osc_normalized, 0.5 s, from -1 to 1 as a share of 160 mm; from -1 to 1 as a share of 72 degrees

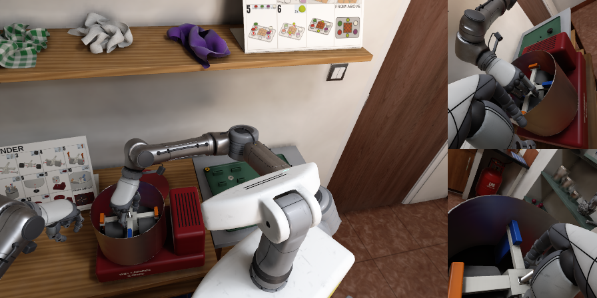R 568 13 1010, -3 2 -100, -40 92 3, 26, tips 14 22 134, 17 78 135, 7 49 67, -11 46 60. L 552 196 1127, 9 1 -100, -13 99 0, 10, tips 15 -32 134, 16 -70 136, 7 -46 80, -11 -43 71. Base. Camera -50 270 1915, 49 -55 -67, -69 -72 7

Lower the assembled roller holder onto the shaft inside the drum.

[-0.002, 0.000, 0.003, 0.000, 0.000, 0.000, 0.32, -0.005, -0.021, 0.002, 0.000, 0.022, 0.000, -0.003, -0.003, 0.086, 0.000, -0.014, 0.050, 0.000, 0.000, 0.000, 0.000, 0.000, 0.000, 0.79, 0.000, 0.000, 0.000, 0.000, 0.000, 0.000, 0.000, 0.000, 0.000, 0.000, 0.000, 0.000, 0.000, 0.000, 0.000]
